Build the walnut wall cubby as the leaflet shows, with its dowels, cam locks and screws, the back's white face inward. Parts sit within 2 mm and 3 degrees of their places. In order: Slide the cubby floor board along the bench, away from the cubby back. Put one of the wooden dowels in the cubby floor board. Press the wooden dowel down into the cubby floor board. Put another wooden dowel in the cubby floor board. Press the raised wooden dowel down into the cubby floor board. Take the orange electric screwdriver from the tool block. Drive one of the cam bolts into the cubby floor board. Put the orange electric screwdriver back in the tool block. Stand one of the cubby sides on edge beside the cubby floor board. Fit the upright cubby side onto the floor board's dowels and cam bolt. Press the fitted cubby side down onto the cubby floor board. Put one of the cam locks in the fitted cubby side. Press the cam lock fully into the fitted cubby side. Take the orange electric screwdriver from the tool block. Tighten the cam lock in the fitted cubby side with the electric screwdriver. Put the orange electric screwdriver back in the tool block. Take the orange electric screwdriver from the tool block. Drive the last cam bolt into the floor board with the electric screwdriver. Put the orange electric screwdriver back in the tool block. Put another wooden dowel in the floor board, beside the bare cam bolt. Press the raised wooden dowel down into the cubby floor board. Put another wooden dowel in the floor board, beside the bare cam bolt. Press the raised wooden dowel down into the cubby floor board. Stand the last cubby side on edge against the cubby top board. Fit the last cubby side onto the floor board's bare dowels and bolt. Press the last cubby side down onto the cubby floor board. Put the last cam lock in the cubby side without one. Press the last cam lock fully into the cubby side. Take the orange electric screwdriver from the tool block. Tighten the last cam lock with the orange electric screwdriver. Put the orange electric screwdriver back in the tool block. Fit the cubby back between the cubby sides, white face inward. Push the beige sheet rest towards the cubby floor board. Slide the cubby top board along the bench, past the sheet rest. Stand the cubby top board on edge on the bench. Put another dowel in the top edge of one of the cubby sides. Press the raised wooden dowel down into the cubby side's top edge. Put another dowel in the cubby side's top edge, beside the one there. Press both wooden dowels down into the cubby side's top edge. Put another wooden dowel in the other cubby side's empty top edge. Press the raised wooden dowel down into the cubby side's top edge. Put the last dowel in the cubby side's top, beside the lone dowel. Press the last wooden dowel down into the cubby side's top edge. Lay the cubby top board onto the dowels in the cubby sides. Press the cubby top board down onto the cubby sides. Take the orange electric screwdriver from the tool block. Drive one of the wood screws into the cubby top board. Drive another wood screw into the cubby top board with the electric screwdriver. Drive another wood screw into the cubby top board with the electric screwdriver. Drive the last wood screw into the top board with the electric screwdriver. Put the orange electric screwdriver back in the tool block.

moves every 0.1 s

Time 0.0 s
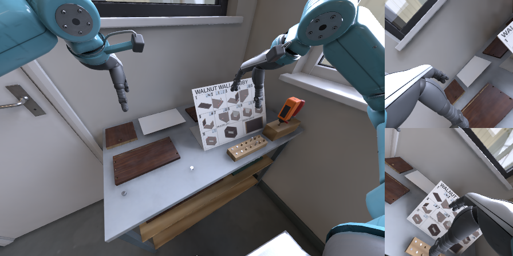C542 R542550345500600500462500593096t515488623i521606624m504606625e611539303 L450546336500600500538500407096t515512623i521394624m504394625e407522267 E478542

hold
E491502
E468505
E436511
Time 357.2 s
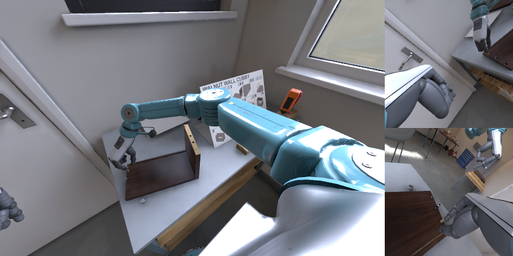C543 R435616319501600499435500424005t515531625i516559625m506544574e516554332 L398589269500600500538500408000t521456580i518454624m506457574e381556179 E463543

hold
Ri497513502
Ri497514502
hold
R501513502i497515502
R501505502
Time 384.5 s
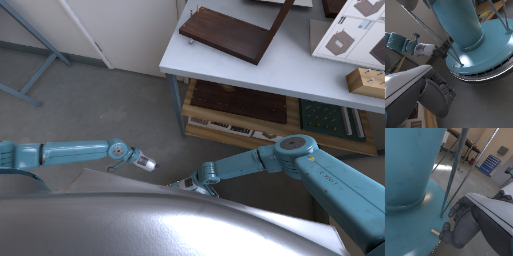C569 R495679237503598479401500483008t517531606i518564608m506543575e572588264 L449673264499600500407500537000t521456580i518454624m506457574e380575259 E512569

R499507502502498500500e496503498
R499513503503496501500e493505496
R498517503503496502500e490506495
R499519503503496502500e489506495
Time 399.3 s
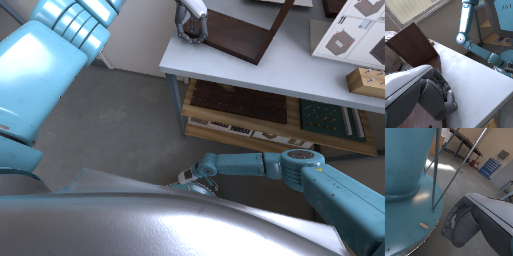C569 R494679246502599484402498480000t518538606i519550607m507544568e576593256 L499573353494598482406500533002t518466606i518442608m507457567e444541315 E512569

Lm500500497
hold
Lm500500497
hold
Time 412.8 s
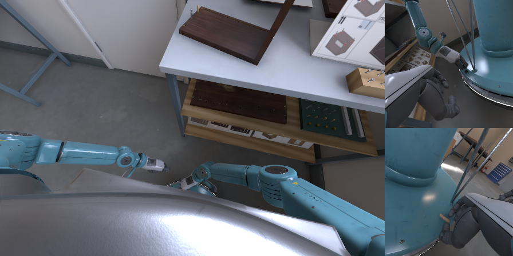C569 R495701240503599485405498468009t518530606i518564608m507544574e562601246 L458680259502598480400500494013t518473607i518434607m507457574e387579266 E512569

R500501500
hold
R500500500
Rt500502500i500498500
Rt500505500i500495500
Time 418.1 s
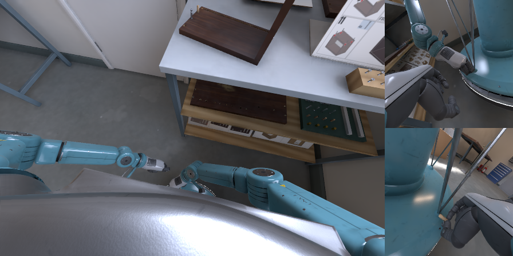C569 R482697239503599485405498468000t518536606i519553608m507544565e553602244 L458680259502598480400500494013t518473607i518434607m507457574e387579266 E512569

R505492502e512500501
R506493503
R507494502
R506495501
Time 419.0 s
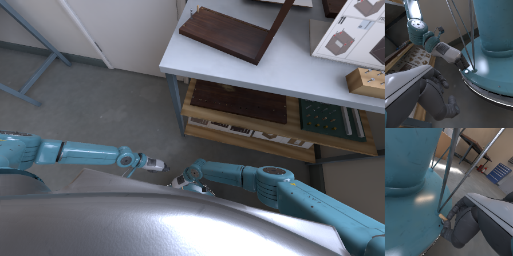C569 R485693241503599485405498468000t518536606i519553608m507545565e560602245 L458680259502598480400500493013t518473607i518434607m507457574e387579266 E512569

R506500500499503500500
R513500500499506500500
R518501499499508500500
R519501499500508500500
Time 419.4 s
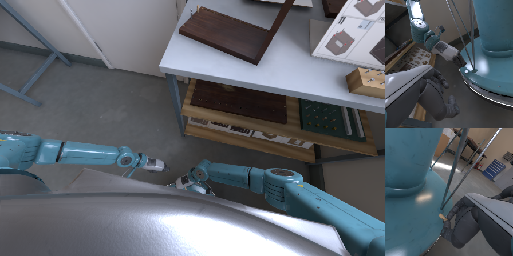C569 R491693240502599484403498477000t518536606i519553608m507545565e565602244 L458680259502598480400500493013t518473607i518434607m507457574e387579266 E512569

R520501499500509500500
R521500498499509499500 L501500499
R521500497499509499500 L506503495
R520501497499509500500 L513506490500501500500
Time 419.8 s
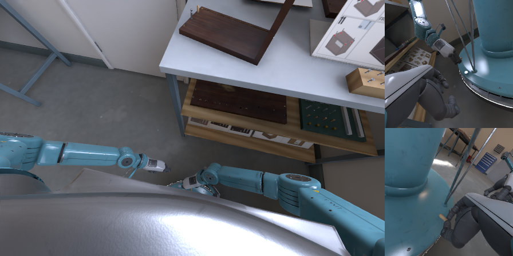C569 R499693240501598483401499489000t518536606i519553608m507545565e575601241 L460681257502598480400500494013t518473607i518434607m507457574e387580265 E512569

R519501496499509500500 L520509483500502500500
R520501496499509500500 L525511479
R520501495500508500500 L528512477501502500500
R519501494500508499500 L529512477
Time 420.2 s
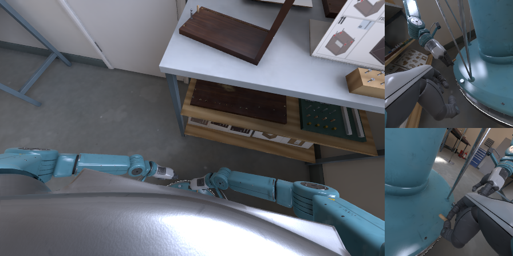C569 R506693238499598482400499501000t518536606i519553608m507545565e584600235 L469685250501598480400501496013t518473607i518434607m507457574e393589258 E512569

R519500493500509499500 L529513477501502500500
R519500492499509500500 L528513477
R517501494499508500500 L523513483501501500500
R513501495499506500500 L515514489
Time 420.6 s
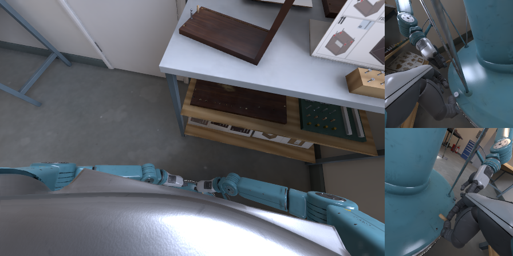C569 R514694235497598481401500513000t518536606i519553608m507545565e591599229 L480691241501598481400501498013t518473607i518434607m507457574e402597249 E512569

R508500497500503500500 L509515494
R503500499 L506514497
L503509500
hold
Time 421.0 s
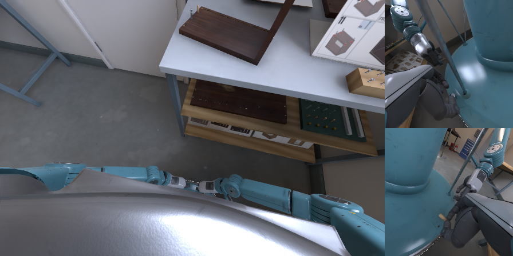C569 R516694235497598481401500516000t518536606i519553608m507545565e592598227 L483696239501598481400500498013t518473607i518434607m507457574e407600249 E512569

hold
hold
hold
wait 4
L500504500
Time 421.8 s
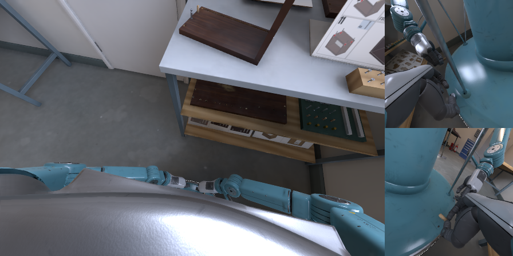C569 R516694235497598481401500516000t518536606i519553608m507545565e592598227 L483696240501598481400500498013t518473607i518434607m507457574e407600249 E512569

L500508500
L500509500
L500507500
L500506500
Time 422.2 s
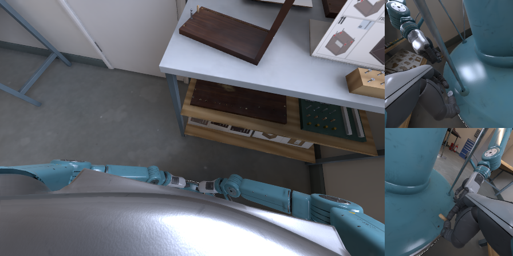C569 R516694235497598481401500516000t518536606i519553608m507545565e592598227 L483700240501598481400501498013t518473607i518434607m507457574e410600251 E512569

L500504500
hold
L500501500
hold
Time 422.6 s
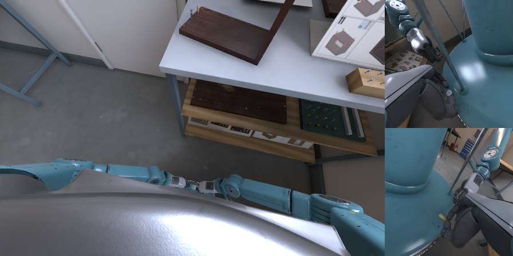C569 R516694235497598481401500516000t518536606i519553608m507545565e592598227 L483701240501598481400501498013t518473607i518434607m507457574e411601252 E512569

hold
Lt500497499i500502500
Lt500495499i500505500
Lt500495500
Lt500497500i501505500
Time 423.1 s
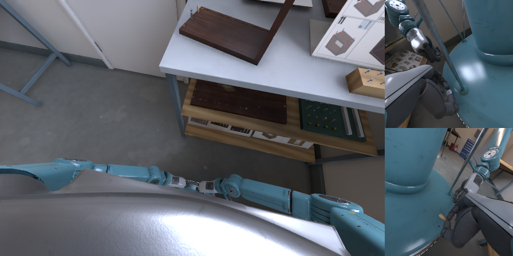C569 R516694235497598481401500516000t518536606i519553608m507545565e592598227 L483701240501598481400501498007t518469606i518437608m507457574e411601252 E512569

Li501505500
Lt500499500i501505500
Lt500498500i500502500
Lt500500499i500501499
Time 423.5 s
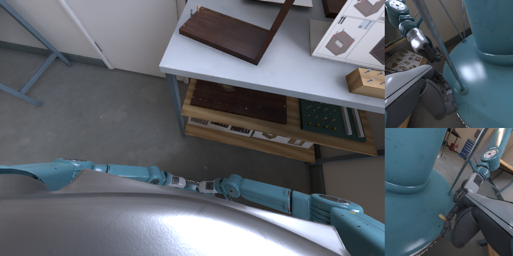C569 R516694235497598481401500516000t518536606i519553608m507545565e592598227 L483701240501598481400501498003t518468607i519442608m507457574e411601252 E512569

Lt500497498i500503498m500500498
Lt501495497i501505497m500500497
Lm500500497
Lt500494498i501506498m500500497
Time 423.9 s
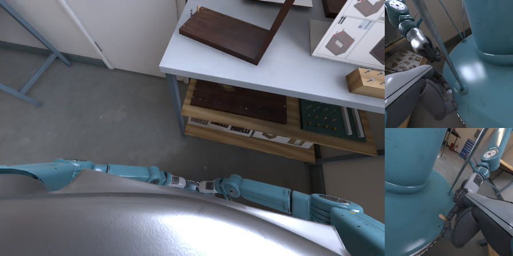C569 R516694235497598481401500516000t518536606i519553608m507545565e592598227 L483701240501598481400500498002t518467606i519442607m507457571e411601252 E512569

Lm500500497
Li501507497m500500497
Lm500500497
L500499500
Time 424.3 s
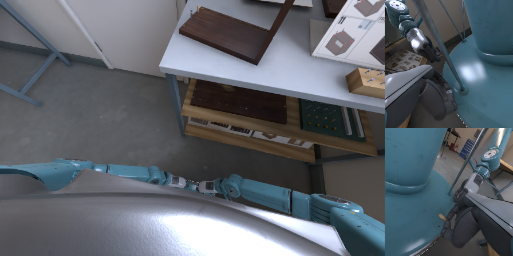C569 R516694235497598481401500516000t518536606i519553608m507545565e592598227 L483701240501598481400501498002t518467606i518442608m507457567e411601252 E512569

L500496500m500500497
L500493499
L500490499
L500489500t501494497m500499498
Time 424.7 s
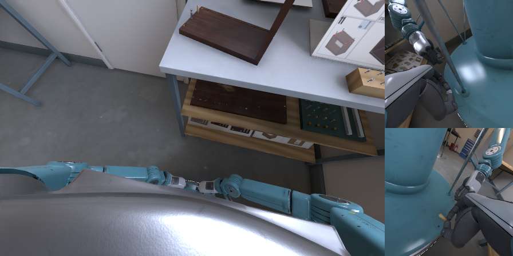C569 R516694235497598481401500516000t518536606i519553608m507545565e592598227 L483697240501598481400500498002t518467606i518442608m507456565e408600250 E512569

L500489500
L500491500
L500494501
L500498500
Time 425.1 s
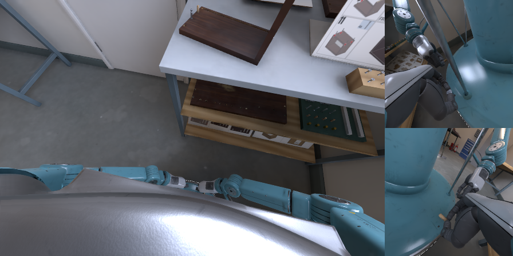C569 R516694235497598481401500516000t518536606i519553608m507545565e592598227 L483694240501598481400500498003t518467606i518442608m507455563e406599248 E512569

hold
hold
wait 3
Rt500503499m500500499
hold
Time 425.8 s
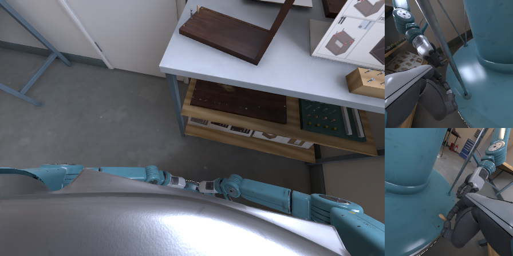C569 R516694235497598481401500516000t518536606i519553608m507545565e592598227 L483694240501598481400500498003t518467606i518442608m507455563e406599248 E512569

hold
R503491504500501500500 L499491505
R506482509 L498480511500501500500
R509472515 L497470518
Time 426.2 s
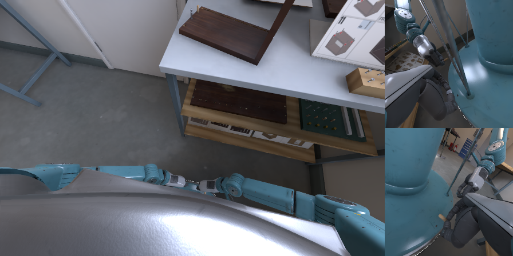C569 R517691236496598481401500517000t518536607i519553608m507545564e595597227 L483692241501598481400501499003t518467606i518442608m507455563e403597249 E512569

R511466521500501500500 L496463523
R513461526500503499500 L494457526500501500500
R514459529501504499500 L493454528500502500500
R514458532501505499500 L493452528499503500500
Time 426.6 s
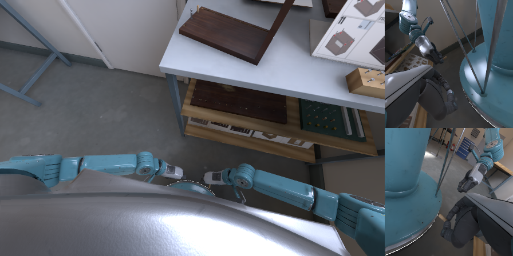C569 R523674247497598482402500520000t518535607i519553608m507545564e604590228 L480673252500598482400500501003t518467606i518442608m507455563e394591255 E512569

R514458533501505500500e520480511 L494452528499503500500
R514458533501505500500 L494451528500503500500
R514459532501505499500 L495451527500503500500
R514459532501505499500 L496450526499503500500
